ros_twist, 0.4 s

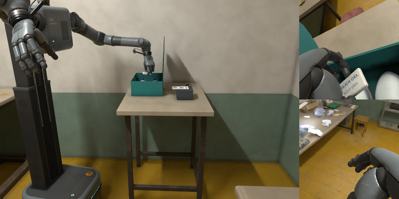R 485 -630 1214, 45 21 -87, 25 -96 -10, 96, tips 17 -13 122, 29 106 123, 6 107 125, -18 107 121. L 526 452 950, -8 19 -98, -56 80 20, 20, tips 17 -21 108, 26 -71 109, 6 -44 66, -13 -42 58. Base. Camera 940 -1246 1318, -22 93 -31, 97 23 -1

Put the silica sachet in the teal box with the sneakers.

right_twist: {linear: {x: 0.000, y: 0.000, z: 0.000}, angular: {x: 0.00, y: 0.00, z: 0.00}}
right_gripper: {position: 0.096}
right_thumb: {thumb_x: 0.000, thumb_y: 0.000, thumb_z: 0.000}
right_index: {index_x: 0.000, index_y: 0.000, index_z: 0.000}
right_middle: {middle_x: 0.000, middle_y: 0.000, middle_z: 0.000}
right_ring: {ring_x: 0.000, ring_y: 0.000, ring_z: 0.000}
left_twist: {linear: {x: 0.003, y: 0.000, z: -0.073}, angular: {x: -0.03, y: 0.02, z: 0.00}}
left_gripper: {position: 0.006}
left_thumb: {thumb_x: 0.000, thumb_y: 0.000, thumb_z: 0.000}
left_index: {index_x: 0.000, index_y: 0.000, index_z: 0.000}
left_middle: {middle_x: 0.000, middle_y: 0.000, middle_z: 0.000}
left_ring: {ring_x: 0.000, ring_y: 0.000, ring_z: 0.000}
cmd_vel: {linear: {x: 0.000, y: 0.000}, angular: {z: 0.000}}
